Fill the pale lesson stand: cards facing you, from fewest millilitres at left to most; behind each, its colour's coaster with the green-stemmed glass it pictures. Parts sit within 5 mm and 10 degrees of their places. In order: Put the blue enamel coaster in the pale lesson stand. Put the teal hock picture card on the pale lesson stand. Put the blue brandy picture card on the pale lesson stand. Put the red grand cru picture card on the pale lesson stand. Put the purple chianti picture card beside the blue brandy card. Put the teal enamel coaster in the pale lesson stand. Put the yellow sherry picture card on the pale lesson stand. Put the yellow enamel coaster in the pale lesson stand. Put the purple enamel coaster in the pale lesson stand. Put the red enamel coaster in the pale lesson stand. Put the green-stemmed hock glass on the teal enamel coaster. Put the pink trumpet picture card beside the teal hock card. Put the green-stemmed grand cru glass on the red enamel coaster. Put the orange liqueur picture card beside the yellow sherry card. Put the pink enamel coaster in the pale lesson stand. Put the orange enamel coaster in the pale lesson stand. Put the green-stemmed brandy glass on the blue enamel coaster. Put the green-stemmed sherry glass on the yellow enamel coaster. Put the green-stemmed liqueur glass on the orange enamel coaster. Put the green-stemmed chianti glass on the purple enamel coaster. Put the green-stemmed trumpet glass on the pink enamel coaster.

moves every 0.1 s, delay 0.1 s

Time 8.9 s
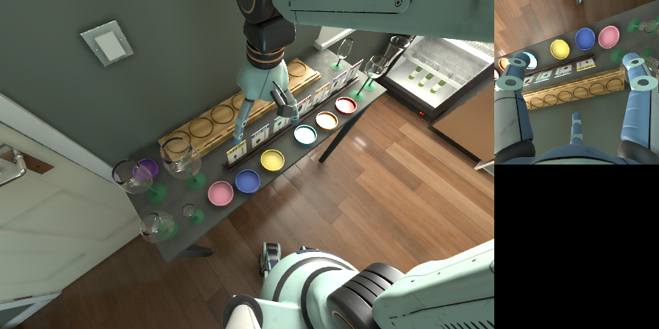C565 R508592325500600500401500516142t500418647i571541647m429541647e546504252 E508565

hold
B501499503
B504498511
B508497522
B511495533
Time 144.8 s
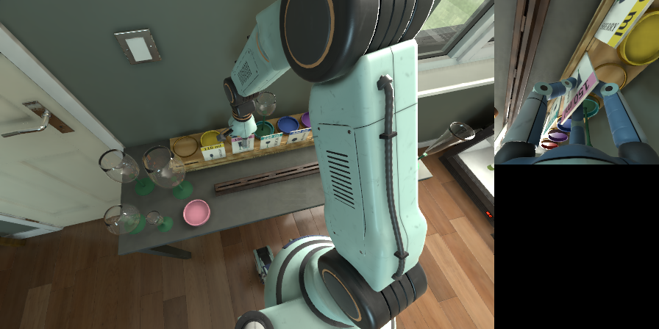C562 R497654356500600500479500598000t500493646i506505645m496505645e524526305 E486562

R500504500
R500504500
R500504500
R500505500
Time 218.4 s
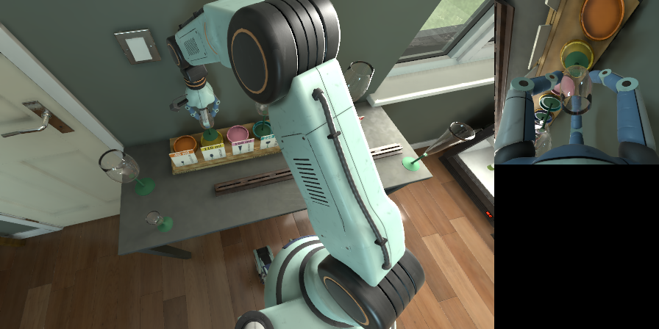C562 R465638372501600499479501598043t500470646i526514646m475514646e510537309 E486562

R501510500
R501507500
R500504500
hold
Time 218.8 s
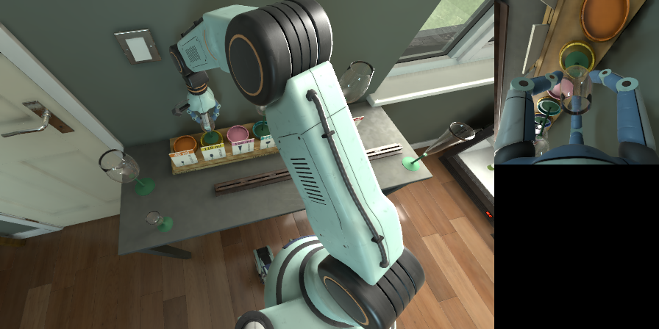C562 R465643372501600499479502598043t500470646i526514646m475514646e509539311 E486562

R500500500
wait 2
R500501500
R500502500500500501500
R500503499
R500503500
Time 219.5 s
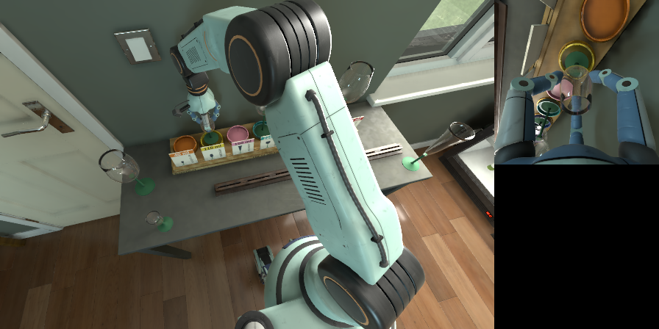C562 R465643372500600499479501598043t500470646i526514646m475514646e509539311 E486562

R500504500
R500505500
R500505500
R500504500
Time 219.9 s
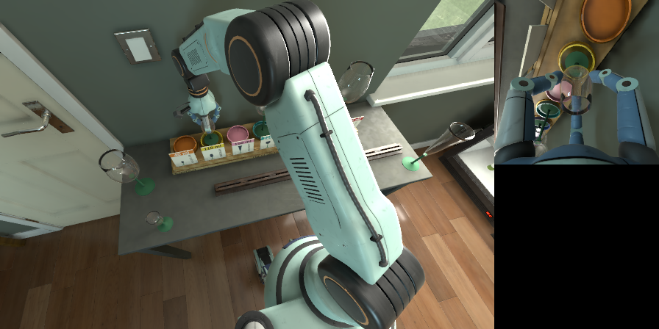C562 R465645372500600499479501598043t500470646i526514646m475514646e509540311 E486562

R500504500
R500504500
R500504500
R500504500
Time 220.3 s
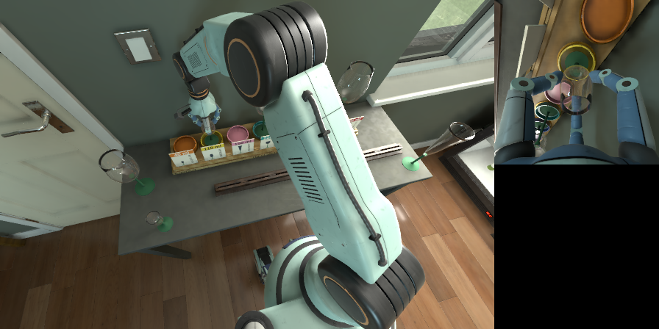C562 R465647372500600499479501598043t500470646i526514646m475514646e508540312 E486562

R500503500
R500502500
hold
hold
R500500500t500506498i493495498m506496498
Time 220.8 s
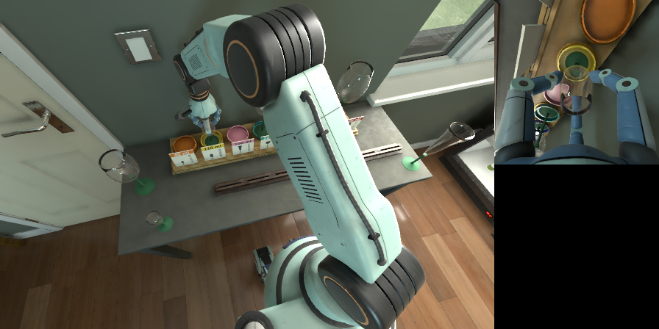C562 R465648372500600499479501598044t500469646i526515646m474515646e508541312 E486562

Rt500499500i499500500m501500500
Rt500498500i502501500m498501500
R500499500t500496500i503502500m497502500
Rt500491500i508505500m491505500
R500499500i508505500
R500494500
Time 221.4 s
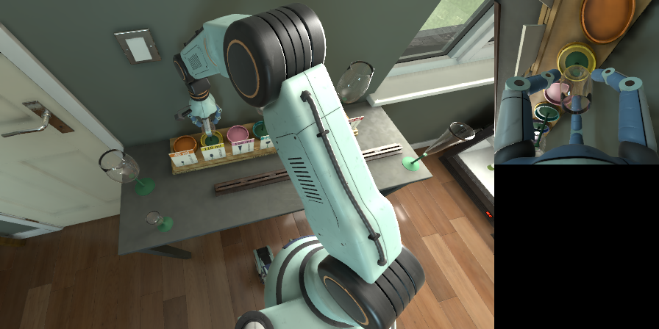C562 R465648372500600499479501598058t500462646i532518646m469518646e508541312 E486562

R500487500
R499476497
R497467492t500499501m499501501
R493462482
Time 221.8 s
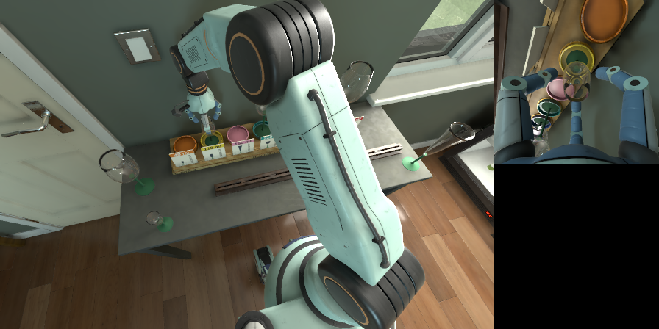C562 R464641371500600499479501598066t500459646i536521646m465520646e509538310 E486562

R488463472
R484471461
R481480455
R479488451
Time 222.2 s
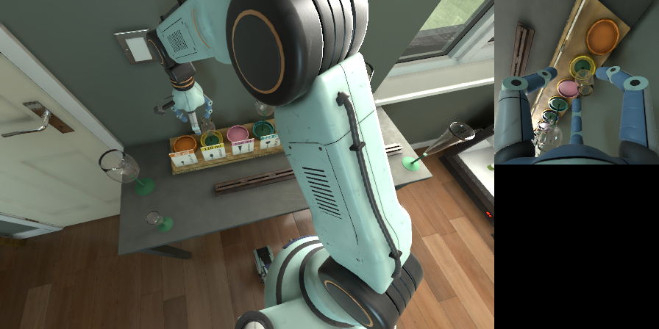C562 R458626358500600499479501598067t500458647i536521646m464521647e511528301 E486562

R479493450
R479498450500500500500
R479501449
R479504450
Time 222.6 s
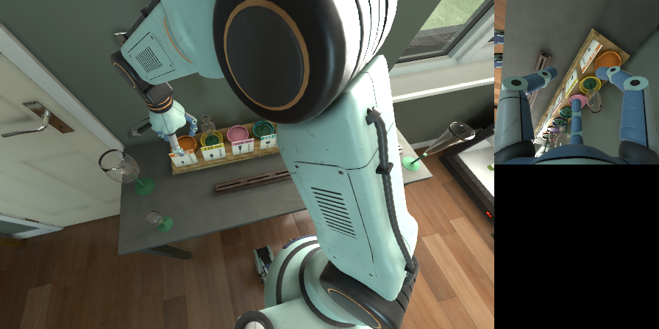C562 R449624336500600500479500598067t500458647i536521646m464521647e509522290 E486562

R479506450
R479507450
R480509450
R480511450
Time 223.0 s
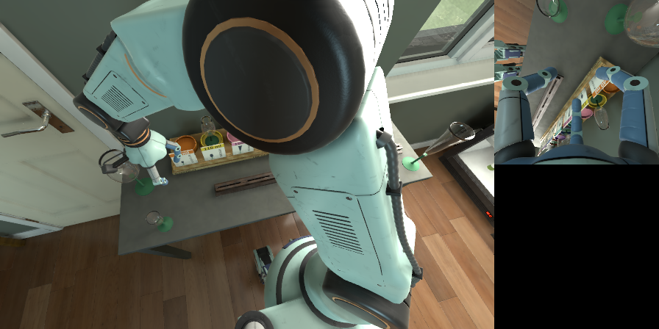C562 R439627314500600500479500598067t500458647i536521646m464521647e506519282 E486562

R480514452
R481518456
R484522463
R489522474
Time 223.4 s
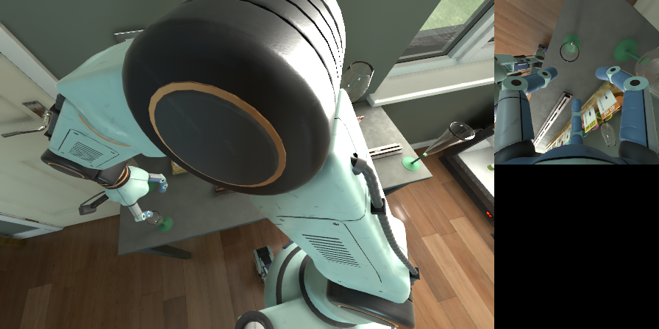C562 R430634294501600500479500598067t500458647i536521646m464521647e499521275 E486562

R494521485
R498517494
R500513499
R500508500
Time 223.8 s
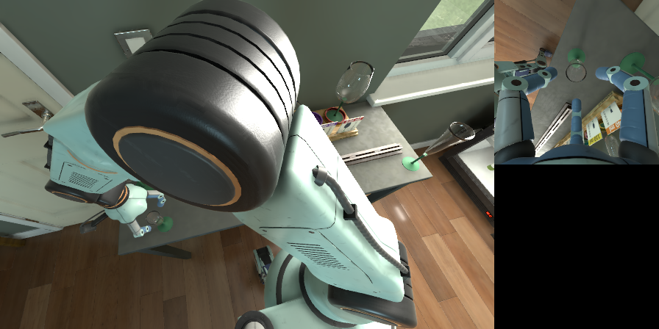C562 R428642288500600500479501598067t500458647i536521646m464521647e493524274 E486562

R500506500
hold
hold
hold
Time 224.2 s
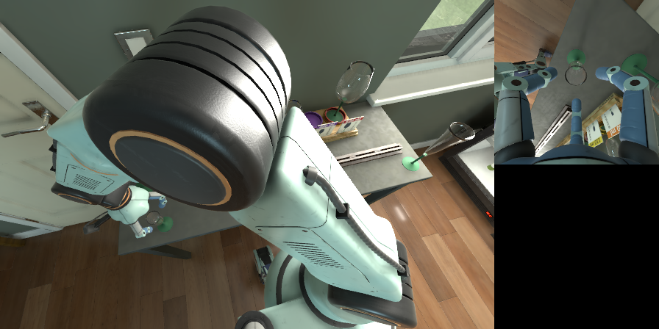C562 R428644288500600499479501598067t500458647i536521646m464521647e492526274 E486562

R500506500t500505500i496498501m505497500
R500512500
R500516500t500501500i499500500m501499500
R500518500t500505499i494497499m506497499
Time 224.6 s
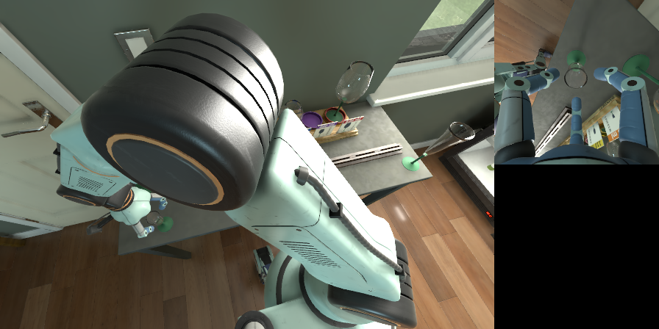C562 R428648288500600499479501598060t500462647i533519647m468519647e491527274 E486562

R500517500t500502500i498499500m501500500
R500513500t500501500i499499500
R500510499
R500506499m499500500
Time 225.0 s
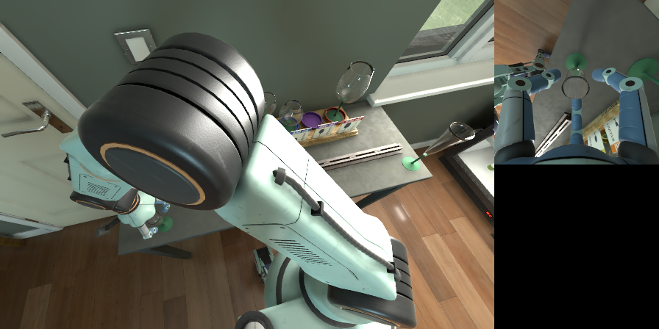C562 R428654288500600499479501598056t500464647i531518647m469518647e488530275 E486562

R500503500
hold
hold
hold
Rt500512500i490494500m511494500
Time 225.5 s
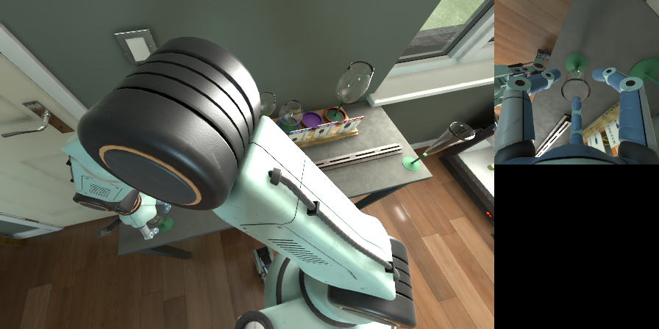C562 R428656288500600499479501598057t500464647i531518647m469518647e487531276 E486562

hold
Rt500513500i489494500m511494500
Rt500508500i492496500m507496500
Rt500504498i495497497m506497497
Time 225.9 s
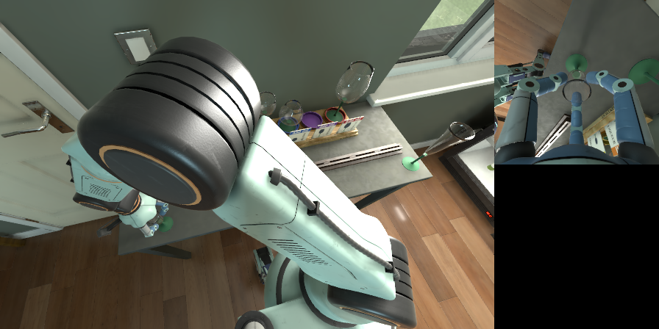C562 R428656288500600499479501598034t500476647i522513647m478513647e487531276 E486562

Rt500508496i489493494m512493494
Rt500513493i484490490m517490490
Ri484491492m515490492
R500497500i485492493
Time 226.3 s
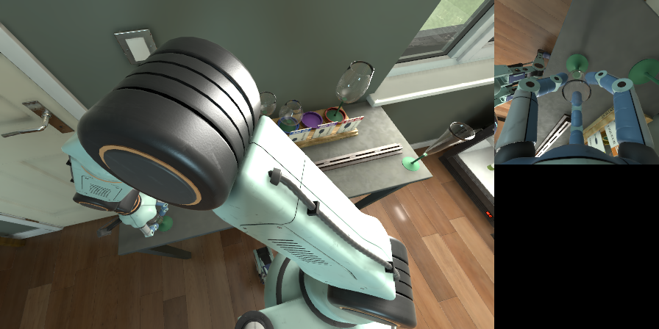C562 R428656288500600499479501598031t500477646i521511646m480512646e487531276 E486562

R500490500t500512495
R500480501
R501470504
R501461510
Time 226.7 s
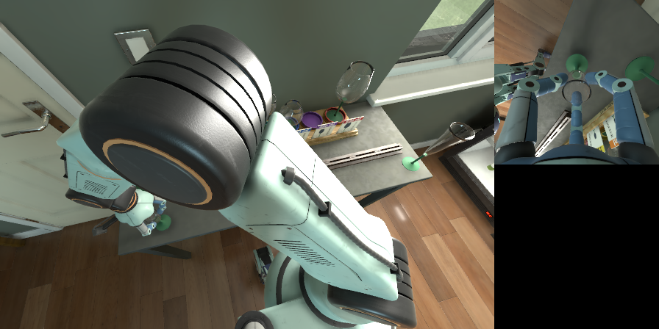C562 R428650289500600499478501598031t500477646i521511646m480512646e489529275 E486562

R502455519
R503457529
R504463537
R504470543
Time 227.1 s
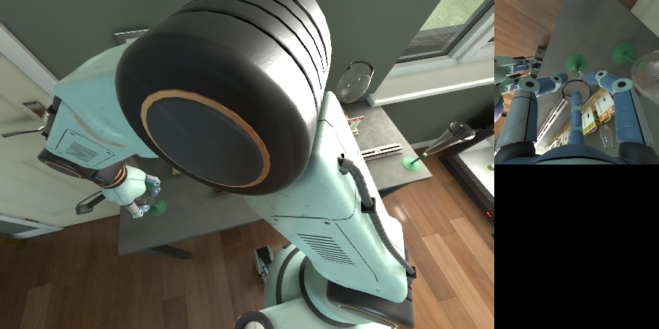C562 R429631299500600499478501598031t500477646i521511646m480512646e498522276 E486562

R504477548
R505483551
R505488553
R505492554
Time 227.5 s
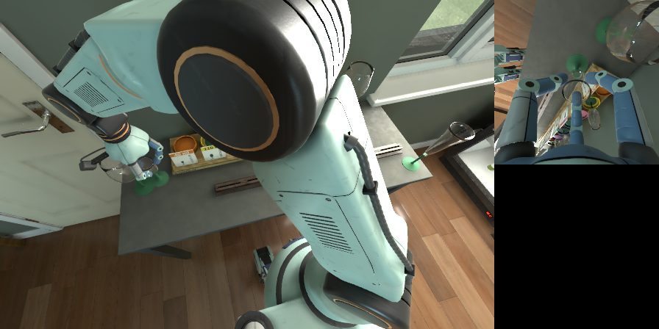C562 R432621320500600499479501598031t500477646i521511646m480512646e501522282 E486562

R505496554
R505500553
R505504553
R505511551
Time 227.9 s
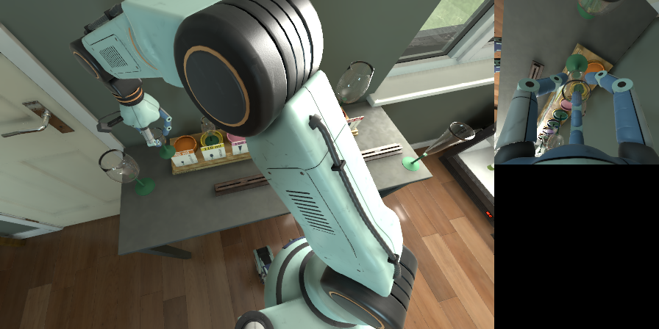C562 R434620343500600499479501598031t500477646i521511646m480512646e500529292 E486562

R505520548
R504529541
R503537530
R502537518
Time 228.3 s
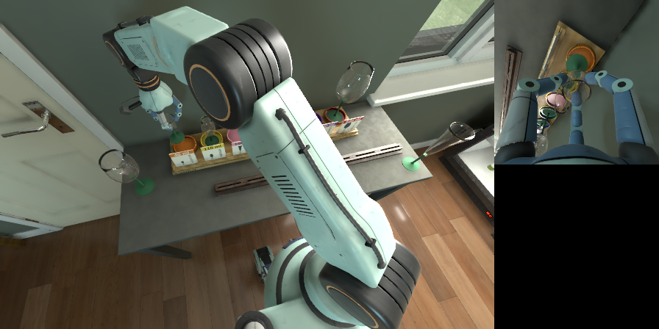C562 R437630363500600499479501598031t500477646i521511646m480512646e497541304 E486562

R501530508
R500521502
R500515500
R500511500
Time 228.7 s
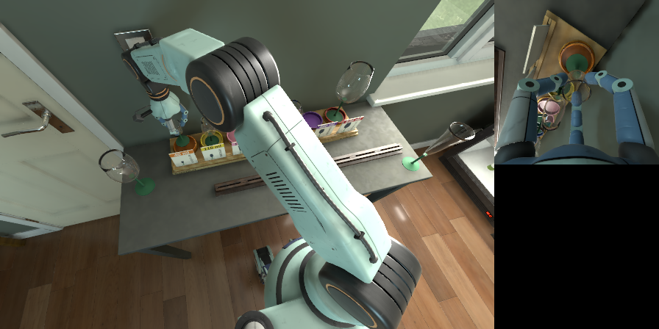C562 R437642366500600499478501598031t500477646i521511646m480512646e495549309 E486562

R500507500
R500504500
hold
hold
